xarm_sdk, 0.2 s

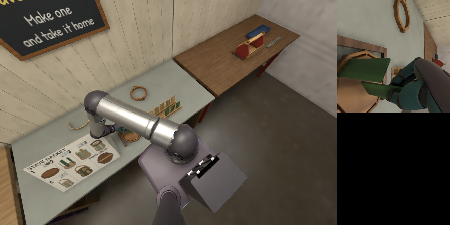R 459 160 110, -42 -35 -84, 71 -70 -7, 0, tips 14 40 125, 19 57 126, 4 54 125, -10 40 66, -22 39 59. Base. Camera -6 116 1030, 37 -29 -88, -61 -79 0
arm.set_servo_cartesian([459.5, 160.0, 110.0, -175.3, 32.9, 48.0])
arm.set_gripper_position(4)
arm.move_thumb(14.1, 40.5, 125.3)
arm.move_index(19.0, 57.4, 125.6)
arm.move_middle(3.6, 54.4, 125.3)
arm.move_ring(-9.9, 39.9, 66.2)
arm.move_little(-21.5, 38.9, 59.2)
base.move(0.0, 0.0, 0.0)

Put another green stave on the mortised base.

arm.set_servo_cartesian([459.9, 160.2, 100.2, -175.4, 32.8, 48.0])
arm.set_gripper_position(0)
arm.move_thumb(14.7, 46.4, 123.7)
arm.move_index(19.0, 54.9, 124.8)
arm.move_middle(3.8, 51.6, 124.2)
arm.move_ring(-9.3, 40.0, 66.0)
arm.move_little(-21.0, 38.9, 59.9)
base.move(-0.1, -0.1, 0.0)
